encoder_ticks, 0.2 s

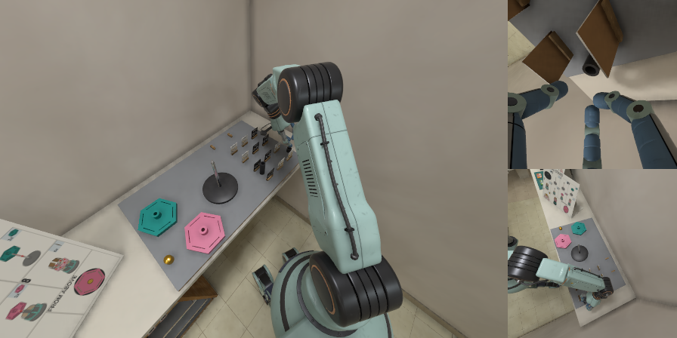R joints 14 42 75 -29 71 38, 483 -255 931, -33 -43 -84, 79 -62 0, 24, tips 0 -40 147, 9 5 146, -9 5 146. Torso joints 259. Base. Camera 38 176 1498, 52 -27 -81, -46 -89 0
2209,2523,2906,1714,2859,2475,24,0,-40,147,9,5,146,-9,5,146,259,0,0,2048

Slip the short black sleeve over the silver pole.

2208,2526,2906,1714,2858,2476,23,0,-40,147,8,5,146,-9,5,146,259,0,0,2048
